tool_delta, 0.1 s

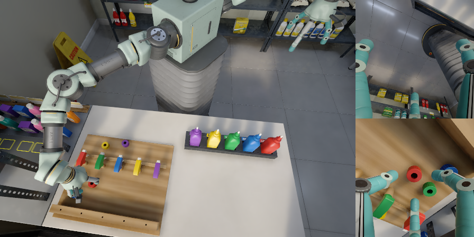R -410 803 125, 0 100 0, -100 0 -1, 65, tips 0 -41 147, 35 20 147, -35 20 146. L 493 463 622, 0 100 0, -69 0 -72, 142, tips 0 82 147, 71 -41 147, -71 -41 147. Base. Camera 879, -1 88 48, 100 1 0

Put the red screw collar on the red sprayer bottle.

R500501505500500500498t500504500i497498500m503498500 L500500500500500500500 B500500500
